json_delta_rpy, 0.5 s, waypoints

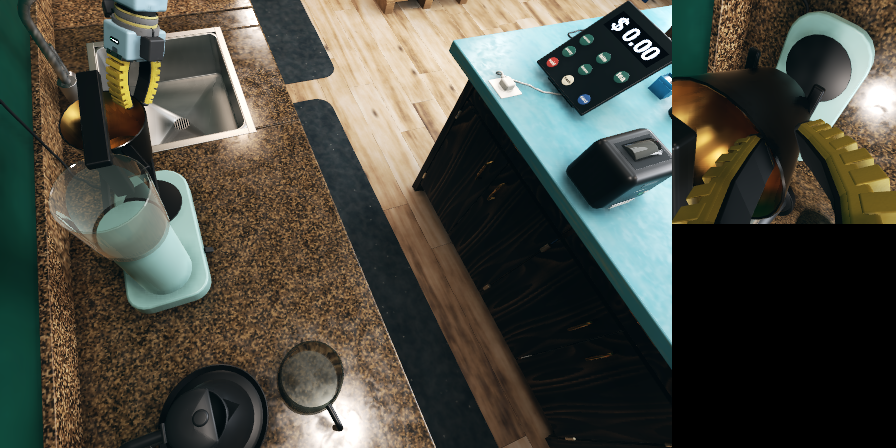R 591 -663 307, 30 -37 -88, -54 70 -48, 21. Base. Camera 1190 -559 857, -40 26 -88, 36 93 11

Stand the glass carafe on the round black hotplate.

{"arm": {"position": {"x": -3.5, "y": 53.8, "z": 33.1}, "rotation": {"roll": 0.0, "pitch": 0.2, "yaw": -0.5}, "grip": 0.22}, "base": {"forward": 0.0, "left": -0.1, "turn_left": 0.0}}
